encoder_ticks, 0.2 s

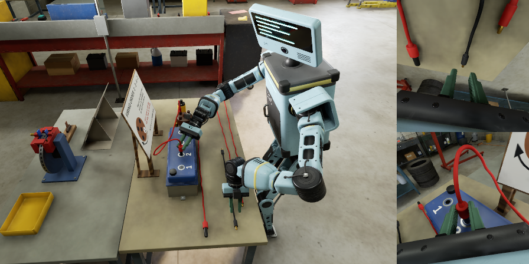R joints 70 6 -69 78 -139 33 14, 580 155 204, 53 74 -42, 82 -57 1, 22. L joints 74 74 -89 119 -126 90 -40, 343 456 87, 0 42 -91, -100 1 1, 25. Torso joints 497. Base. Camera 524 1100 1083, -3 -77 -64, -100 5 -1
2843,2121,1265,2934,461,2423,2212,22,2894,2889,1039,3397,614,3077,1592,25,497,0,0,2048

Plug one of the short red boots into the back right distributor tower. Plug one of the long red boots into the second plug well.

2836,2120,1263,2927,458,2413,2207,1,2894,2889,1039,3397,614,3077,1592,25,497,0,0,2048
